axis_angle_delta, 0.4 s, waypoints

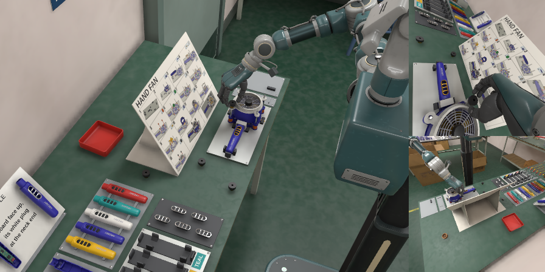R 471 -317 859, 0 -1 -100, 72 70 -1, 29, tips 15 25 125, 24 68 126, 7 69 125, -10 40 66, -21 39 60. Base. Camera 184 906 1963, 21 -66 -72, -94 -35 5

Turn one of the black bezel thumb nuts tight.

position: 0.1 0.2 -0.1; rotation: 0.01 0.00 1.00 39.0; gripper: 2.9; thumb: -0.1 0.0 0.0; index: 0.0 0.0 0.0; middle: 0.0 0.0 0.0; ring: 0.0 0.0 -0.1; little: 0.0 0.0 0.0
base: 0.0 0.0 0.0
